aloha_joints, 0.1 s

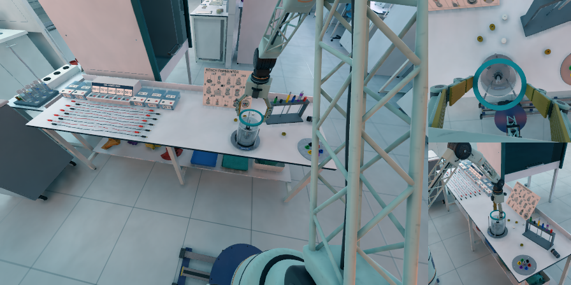R joints -10 43 100 -1 37 22, 811 128 225, -1 -1 -100, -20 -98 1, 148. Torso joints 241. Base. Camera 55 224 865, 62 11 -78, 18 -98 0
[-0.167, 0.753, 1.746, -0.017, 0.654, 0.378, 0.84, 0.241, 0.000, 0.000, 0.000]

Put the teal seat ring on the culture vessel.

[-0.169, 0.786, 1.756, -0.004, 0.601, 0.361, 0.75, 0.241, 0.000, 0.000, 0.000]
